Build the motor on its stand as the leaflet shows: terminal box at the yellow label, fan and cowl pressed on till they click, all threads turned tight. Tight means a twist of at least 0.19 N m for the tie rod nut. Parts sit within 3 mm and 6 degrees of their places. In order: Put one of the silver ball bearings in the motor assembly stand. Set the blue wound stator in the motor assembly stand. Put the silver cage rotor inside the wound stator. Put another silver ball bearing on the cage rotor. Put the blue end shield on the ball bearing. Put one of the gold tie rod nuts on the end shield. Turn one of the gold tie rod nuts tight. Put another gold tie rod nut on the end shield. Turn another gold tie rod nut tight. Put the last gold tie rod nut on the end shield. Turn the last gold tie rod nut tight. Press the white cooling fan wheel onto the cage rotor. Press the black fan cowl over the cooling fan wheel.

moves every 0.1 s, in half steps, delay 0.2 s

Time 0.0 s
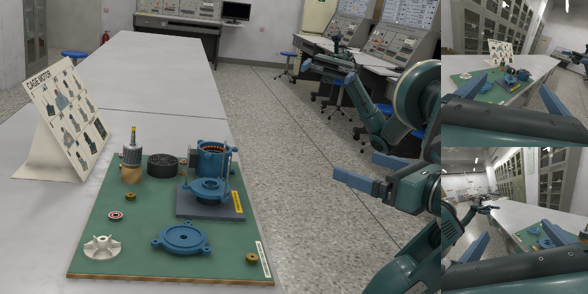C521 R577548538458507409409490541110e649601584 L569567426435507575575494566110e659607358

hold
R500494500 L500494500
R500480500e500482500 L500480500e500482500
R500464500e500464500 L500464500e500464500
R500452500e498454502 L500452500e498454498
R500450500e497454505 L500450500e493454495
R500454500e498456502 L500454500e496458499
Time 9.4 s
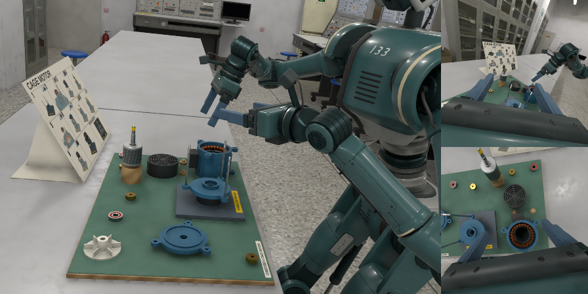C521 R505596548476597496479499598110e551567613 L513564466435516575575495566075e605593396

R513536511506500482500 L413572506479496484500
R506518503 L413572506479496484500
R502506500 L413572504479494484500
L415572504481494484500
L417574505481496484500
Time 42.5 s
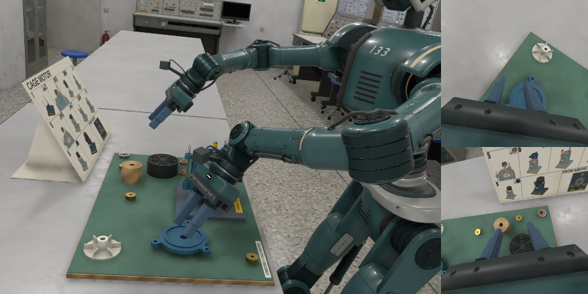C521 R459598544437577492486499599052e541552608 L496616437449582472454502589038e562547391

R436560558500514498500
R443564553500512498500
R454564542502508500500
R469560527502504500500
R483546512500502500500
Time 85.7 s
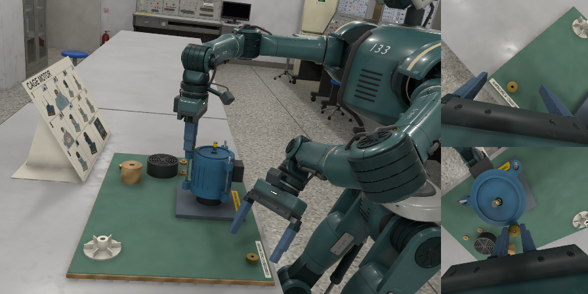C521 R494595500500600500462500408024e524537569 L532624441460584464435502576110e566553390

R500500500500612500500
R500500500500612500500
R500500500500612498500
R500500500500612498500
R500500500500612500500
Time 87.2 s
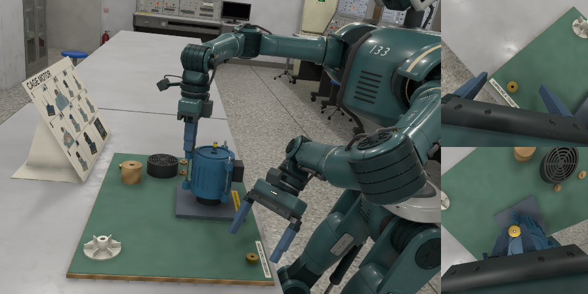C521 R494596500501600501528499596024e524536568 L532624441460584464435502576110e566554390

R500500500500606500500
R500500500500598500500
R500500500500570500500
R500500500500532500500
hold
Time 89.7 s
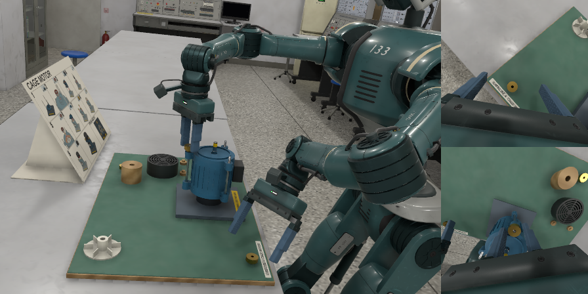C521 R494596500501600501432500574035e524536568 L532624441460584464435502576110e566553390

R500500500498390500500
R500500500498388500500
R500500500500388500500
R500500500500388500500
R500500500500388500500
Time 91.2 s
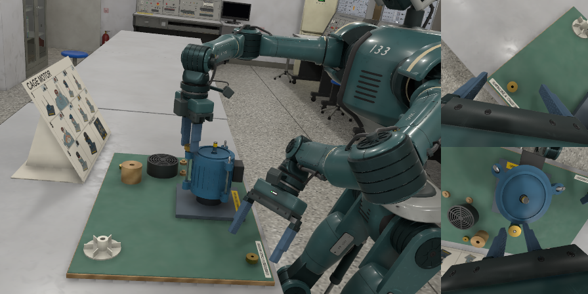C521 R494596500501600500560500420035e524537569 L532624441460584464435502576110e566553390

hold
R500500500500502500476
hold
hold
hold
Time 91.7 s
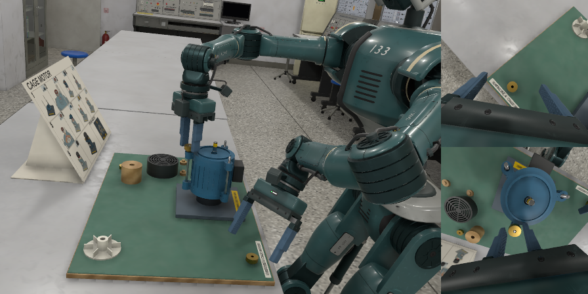C521 R494596500501600500566500425030e524537569 L532624441460584464435502576110e566553390

R500500500500508500500
R500500500500542500500
R498500500500576500500
R498500500502598500500
R498500500502608500500e498492496
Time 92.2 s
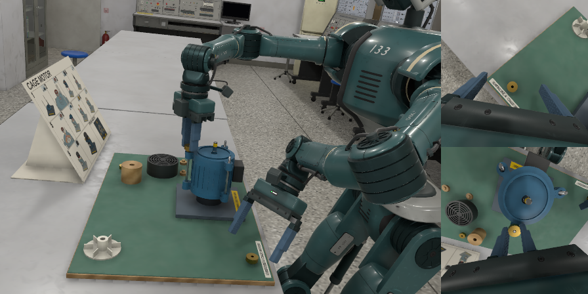C521 R494596500501600500556500417024e524537569 L532624441460584464435502576110e566553390

R498500500500612500500
R498500500500612500500
R498500500500610500500
R498500500500612500500
R500500500502612500500
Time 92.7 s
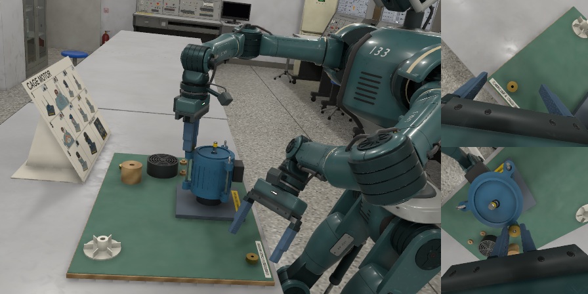C521 R494596500501600500462501408024e524537568 L532624441460584464436502576110e566554389

R500500500502612500500
R500500500502612500500
R500500500500612500500
R500500500500612500500
R500500500500612500500
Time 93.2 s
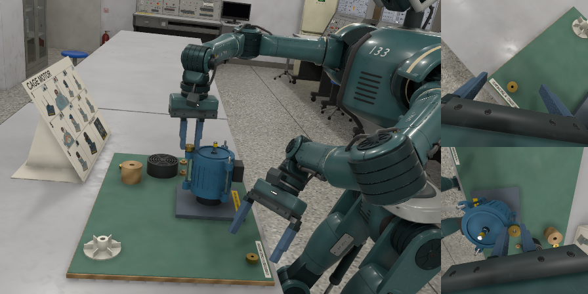C521 R494596500501600501400501497024e524537568 L532624441460584464435502576110e566554389

R500500500500610500500
R500500500502612500500
R500500500502612500500
R500500500500610500500
R500500500500612500500e498494500
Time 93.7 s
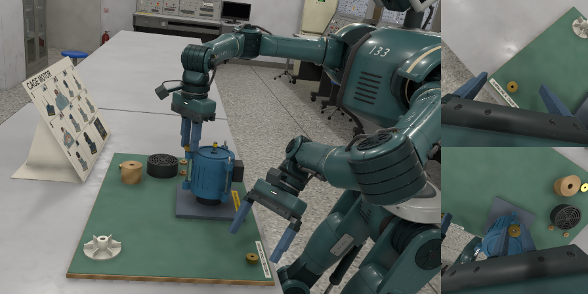C521 R494596500501600501439500579024e524537568 L532624441460584464435502576110e566554389

R500500500500612500500
R500500500500612500500
R500500500500612500500
R500500500500612500500
R500500500500608500500
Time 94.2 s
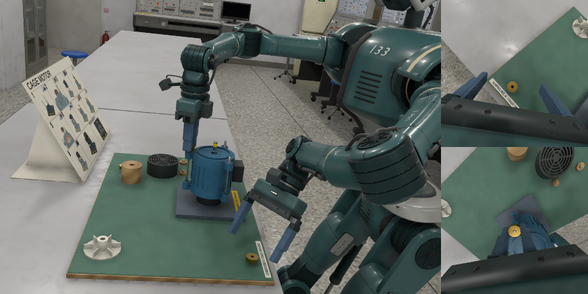C521 R494596500501600501538499593024e524536568 L532624441460584464435502576110e566554390

R500500500500602500500
R500500500500588500500
R500500500500552500500
hold
hold
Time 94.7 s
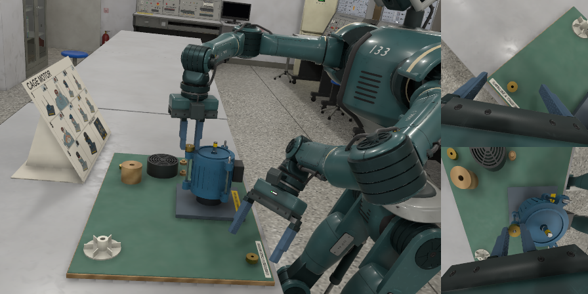C521 R494596500501600500598499518024e524536569 L532624441460584464435502576110e566554390

R500500500500500500510
hold
hold
hold
hold
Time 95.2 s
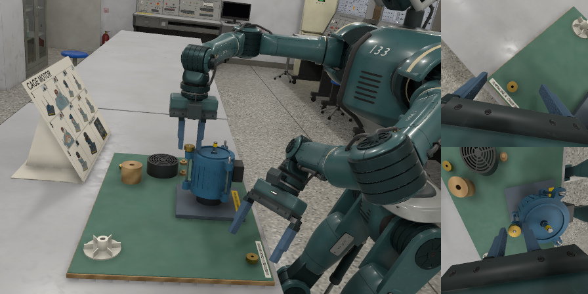C521 R494596500501600500599499514034e524536569 L532624441460584464435502576110e566554390

R500500500500476500500
R500500500500438500500
R500500500500410500500
R500500500500396500500
R500500500500390500500
R500500500500388500500
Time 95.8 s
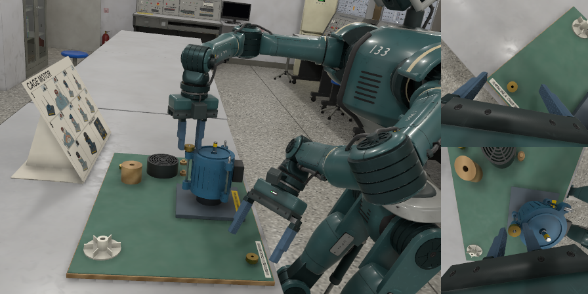C521 R494596500501600500580499560034e524536569 L532624441460584464435502576110e566554390

R500500500500388500500
R500500500500390500500
R500500500500388500500
R500500500500388500500
R500500500500390500500
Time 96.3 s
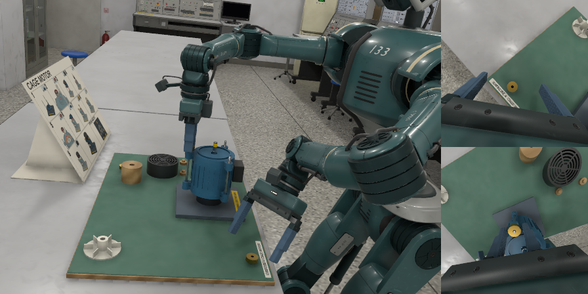C521 R494596500501600501499499600034e524537568 L532624441460584464435502576110e566554390

R500500500500388500500
R500500500498388500500
R500500500498388500500
R500500500500390500500
R500500500500388500500
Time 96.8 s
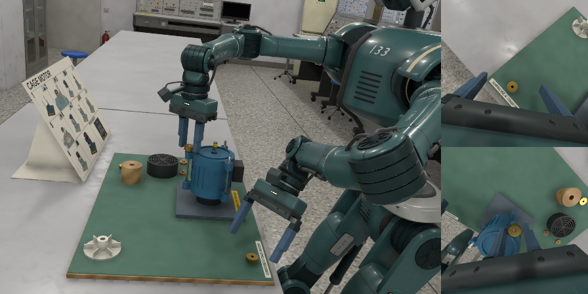C521 R494596500501600501408501540034e524537568 L532624441460584464435502576110e566554390

R500500500500388500500
R500500500498390500500
R500500498498390500500
R500500500500388500500
R500500500500388500500
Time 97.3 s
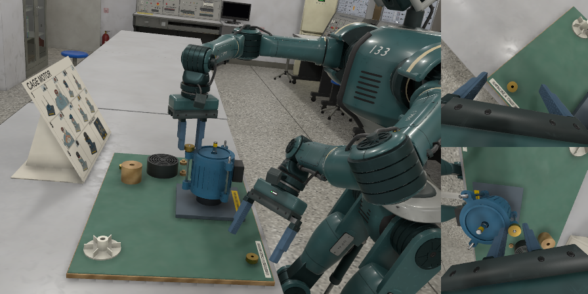C521 R494596500501600501414501450034e524537569 L532624441460584464435502576110e566554390

R500500500500388500500
R500500500500388500500
R500500500500390500500
R500500500500394500500
R500500500500402500500
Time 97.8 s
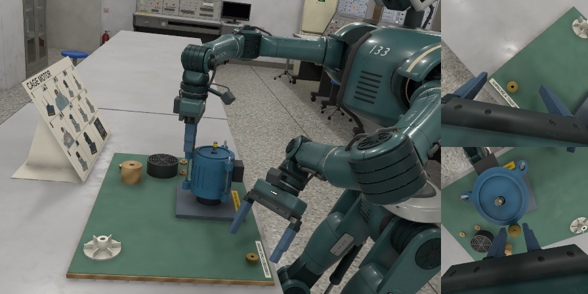C521 R494596500501600500511500401034e524538569 L532624441460584464435502576110e566554390

R500500500500430500500
R500500500500468500500
hold
hold
R500500500500502500477
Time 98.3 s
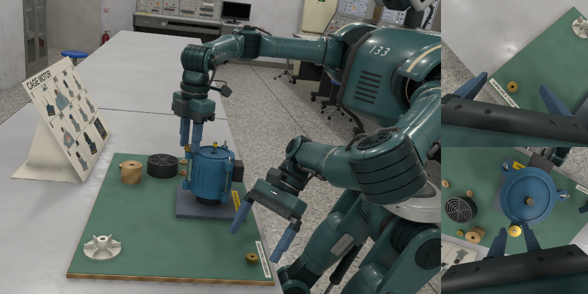C521 R494596500501600500566500425034e524538569 L532624441460584464435502576110e566554390

hold
R500500500500500500500
hold
R500500500500508500500
R500500500500536500500e498490498
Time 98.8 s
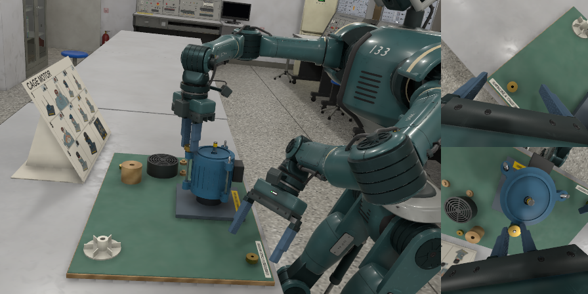C521 R494596500501600500566500425024e524538569 L532624441460584464435502576110e566554390

R500500500500566500500
R500500500500590500500
R500500500500604500500
R500500500500610500500
R500500500500612500500
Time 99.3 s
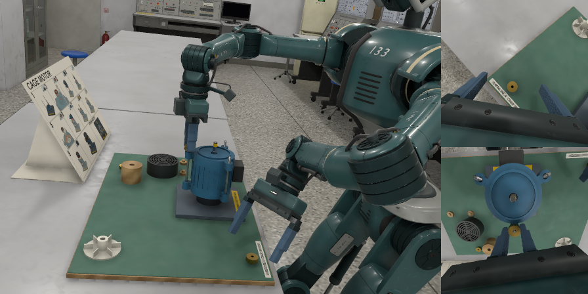C521 R494596500501600500518500402024e524536569 L532624441460584464435502576110e566554390

R500500500500612500500
R500500500500612500500
R500500500500610500500
R500500500500612498500
R500500500500612498500
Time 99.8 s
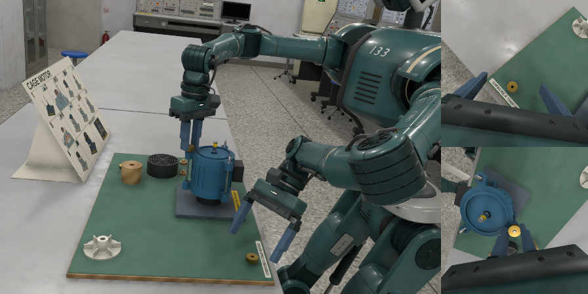C521 R494596500500600500424500435024e524537569 L532624441460584464435502576110e566554389

R500500500502612500500
R500500500502612500500
R500500500500610500500
R500500500500612500500
R500500500500612500500
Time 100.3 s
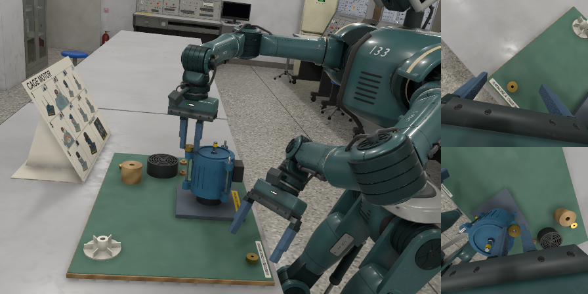C521 R494596500500600501406500533024e524537568 L532624441460584464435502576110e566554389

R500500500500610500500
R500500500500610500500
R500500500500612500500
R500500500500612500500e498494500
R500500500500612500500
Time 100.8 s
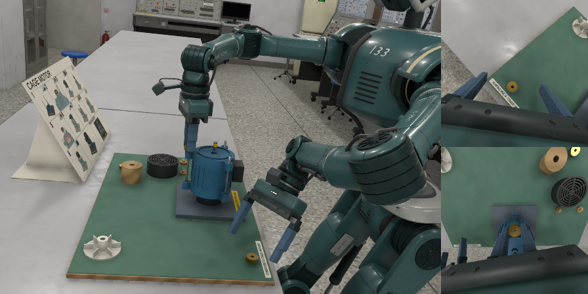C521 R494596500501600501491499600024e524537568 L532624441460584464435502576110e566554389

R500500500500612500500
R500500500500612500500
R500500500500610500500
R500500500500598500500
R500500500500582500500
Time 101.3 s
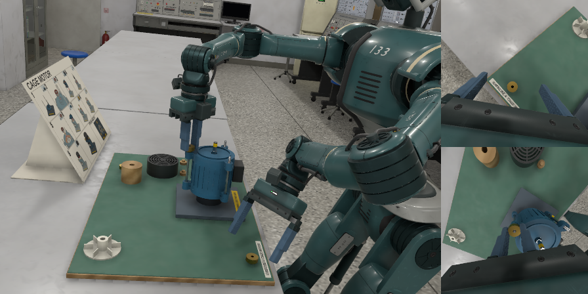C521 R494596500501600501574499567024e524536568 L532624441460584464435502576110e566554390

R500500500500556500500
R500500500500532498500
R500500500500518498500
R500500500500512500500
hold
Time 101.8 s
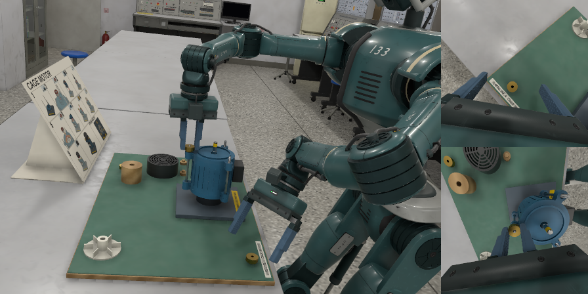C521 R494596500501600501598499519024e524536568 L532624441460584464435502576110e566554390

hold
R500500500500502500517
hold
hold
hold
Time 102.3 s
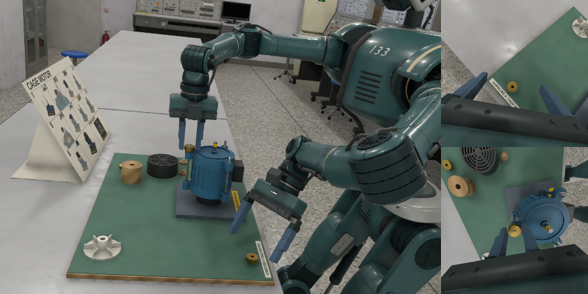C521 R494596500501600500599499515034e524536568 L532624441460584464435502576110e566554390

hold
hold
R500478500 L500510500500500500460
R496458504502498500500 L500520500500500500460
R485454515504492500500 L500524500500500500460
R469468529506480501500 L500524500500500500460
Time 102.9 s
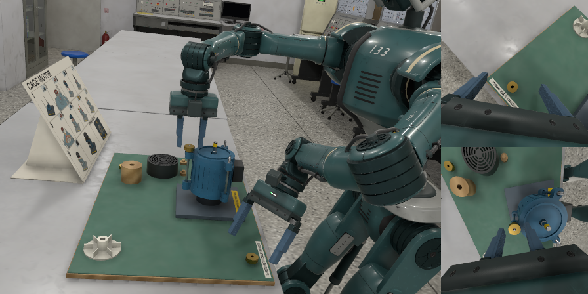C521 R494593500501600500599499515041e524535568 L532625441460584464435502576105e566554390

R447492549516456505500 L500524500500500500460
R432514566525432510500 L500524500500500500464
R425532570527418514500 L502516500
R421542569526412518500
R422548567524412524500
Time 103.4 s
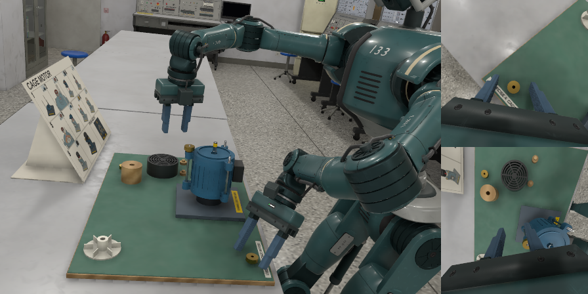C521 R481590512493599513586499552041e524531568 L532632441460584464435502576060e566557391

R420550563518412528500e509510555
R422554559513412531500 L498500500
R425556555509412533500
R429562550503414532500
R434564544497420530500
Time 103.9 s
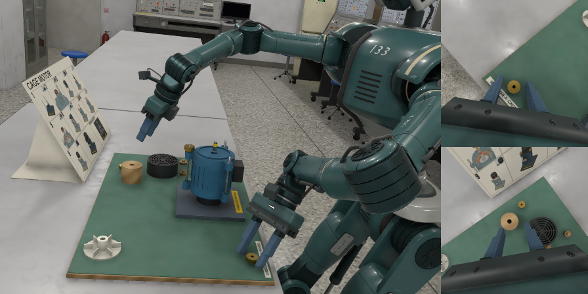C521 R459603528458590510521499598041e526534579 L532632441460584464435502576046e566558391

R448562537496440522500
R461558531497464516500
R476548516497482510500
R489534507498492504500
R498516502
